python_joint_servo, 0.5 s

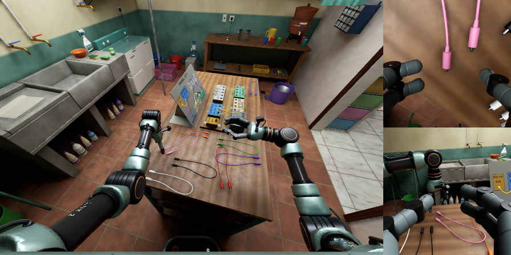R joints 13 24 90 108 -73 14, 553 -158 289, 31 95 -4, 95 -31 0, 32, tips 0 -25 145, 12 24 147, -12 24 147. L joints 37 -6 59 -5 -95 29, 604 185 61, 0 0 -100, -90 -44 0, 66, tips 0 49 145, 12 -36 137, -12 -34 135. Torso joints 836. Base. Head 0 48. Camera 133 -1 746, 67 0 -74, 0 -100 0
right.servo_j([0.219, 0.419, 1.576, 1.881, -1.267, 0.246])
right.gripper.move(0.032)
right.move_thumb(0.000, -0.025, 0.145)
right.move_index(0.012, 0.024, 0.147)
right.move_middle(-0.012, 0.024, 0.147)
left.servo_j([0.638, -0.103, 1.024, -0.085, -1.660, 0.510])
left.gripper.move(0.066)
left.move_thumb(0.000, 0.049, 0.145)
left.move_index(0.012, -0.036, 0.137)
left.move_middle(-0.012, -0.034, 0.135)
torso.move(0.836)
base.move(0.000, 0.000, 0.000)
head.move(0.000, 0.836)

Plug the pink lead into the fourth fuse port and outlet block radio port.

left.servo_j([0.638, -0.103, 1.019, -0.085, -1.655, 0.511])
left.gripper.move(0.037)
left.move_thumb(0.000, 0.028, 0.129)
left.move_index(0.012, -0.025, 0.130)
left.move_middle(-0.012, -0.025, 0.130)
